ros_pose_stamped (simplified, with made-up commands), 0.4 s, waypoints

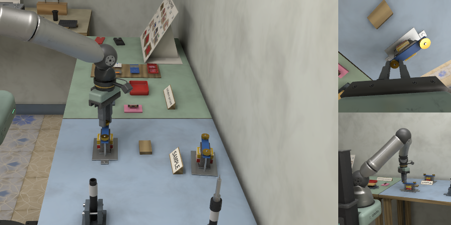R 488 -115 80, 0 1 -100, -55 -84 0, 24. Base. Camera 521 -1329 746, 13 88 -46, 99 -11 6
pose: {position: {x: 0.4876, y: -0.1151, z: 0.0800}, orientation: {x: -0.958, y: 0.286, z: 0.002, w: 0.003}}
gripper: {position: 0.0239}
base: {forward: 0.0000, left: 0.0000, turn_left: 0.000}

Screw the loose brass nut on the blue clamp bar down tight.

pose: {position: {x: 0.4881, y: -0.1164, z: 0.0800}, orientation: {x: -0.744, y: 0.669, z: 0.001, w: 0.000}}
gripper: {position: 0.0000}
base: {forward: 0.0000, left: -0.0001, turn_left: 0.000}
